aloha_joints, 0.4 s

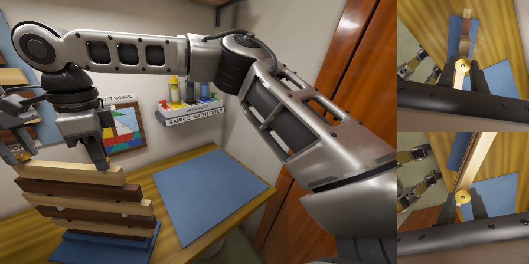R joints 117 11 -97 81 116 -93 -18, 430 7 380, 0 0 -100, 100 -3 0, 26. L joints 113 22 -102 59 -70 98 -97, 554 167 378, 0 0 -100, 74 -67 0, 26. Torso joints 479. Base. Head -32 29. Camera 117 -48 579, 74 -47 -48, -53 -85 0
[1.969, 0.390, -1.780, 1.026, -1.229, 1.717, -1.686, 0.24, 2.045, 0.186, -1.685, 1.422, 2.033, -1.615, -0.321, 0.24, 0.479, 0.000, 0.000, 0.000, -0.560, 0.500]

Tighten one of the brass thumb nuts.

[1.951, 0.395, -1.744, 1.033, -1.259, 1.730, -2.439, 0.00, 2.123, 0.172, -1.793, 1.423, 2.121, -1.545, 0.497, 0.00, 0.479, 0.000, 0.000, 0.000, -0.560, 0.501]
